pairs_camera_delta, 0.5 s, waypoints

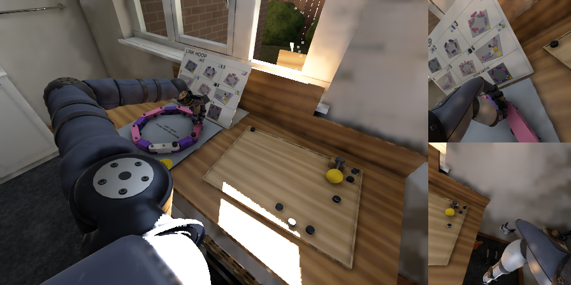R 427 101 218, 0 73 68, 83 -38 41, 96, tips 15 -12 123, 21 106 124, 4 106 125, -13 107 122, -28 104 102. L -68 -108 830, 1 72 69, -44 62 -65, 14, tips 16 -30 125, 24 -58 125, 6 -59 126, -10 -43 56, -22 -42 51. Head 56 43. Camera 1284, 0 -73 -68

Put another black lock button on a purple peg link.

R: position x=+0 y=+0 z=+0 | L: position x=+0 y=+5 z=+5 grip=-14 thumb thumb_x=+1 thumb_y=-13 thumb_z=-4 index index_x=+0 index_y=+6 index_z=-2 middle middle_x=+0 middle_y=+6 middle_z=-3 ring ring_x=+0 ring_y=+0 ring_z=+0 little little_x=+0 little_y=+0 little_z=+0 | head pan=-0.2 tilt=+0.0
